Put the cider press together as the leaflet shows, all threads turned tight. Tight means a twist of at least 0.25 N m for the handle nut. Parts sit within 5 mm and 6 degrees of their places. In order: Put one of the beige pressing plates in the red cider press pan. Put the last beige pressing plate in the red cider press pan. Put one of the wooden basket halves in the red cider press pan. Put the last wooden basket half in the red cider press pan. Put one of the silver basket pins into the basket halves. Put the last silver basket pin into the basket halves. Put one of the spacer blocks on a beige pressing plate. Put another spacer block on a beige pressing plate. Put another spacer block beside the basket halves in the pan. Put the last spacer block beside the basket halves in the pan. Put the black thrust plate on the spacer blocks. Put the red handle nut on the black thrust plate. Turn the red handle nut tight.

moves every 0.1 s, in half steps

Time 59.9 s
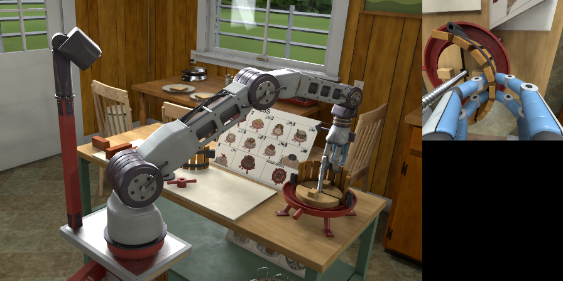C522 R617657586494600492561510579007t518488646i518511646m482510646r482486647e539579547

Rt500500499i500500499m500500499r500500499
Rt500496499i500504499m500504499r500497499
Rt500491500i500510500m500511500r500492499
Rt500490500i500512501m500512501r500490500
Rt500494500i500508501m500508501r500494500
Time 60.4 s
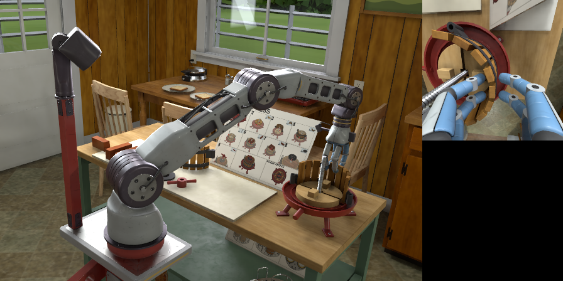C522 R617657586494600492561510579026t518479646i518520646m482520646r482478646e539579547

R500496500t500498501i500503501r500499501
R500472500
R496444502
R476432511
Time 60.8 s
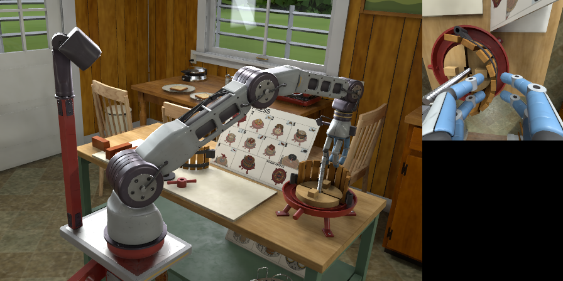C522 R617649586494600492561510579028t518478647i518522647m482522646r482478647e538578546

R450440523
R414464538
R388490549501500498500
R372506556503502499500
